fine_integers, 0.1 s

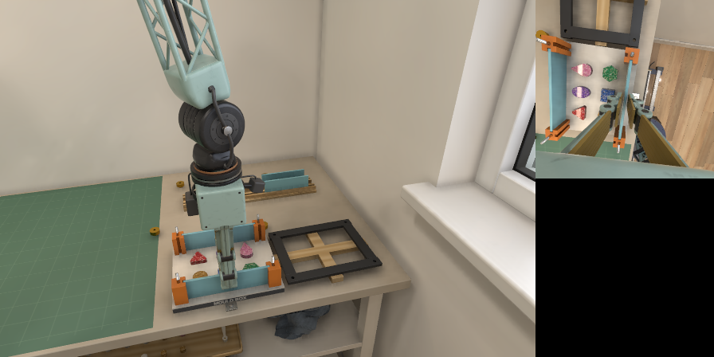R 623 -134 862, 0 0 -100, -59 -81 0, 14. Base. Camera 263 -578 1404, 65 58 -48, 66 -75 -3
62271,-13386,86218,29840,-9765,-40,1397,0,0,0

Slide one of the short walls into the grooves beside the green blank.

62331,-13362,89519,29842,-9764,-55,1400,10,2,3
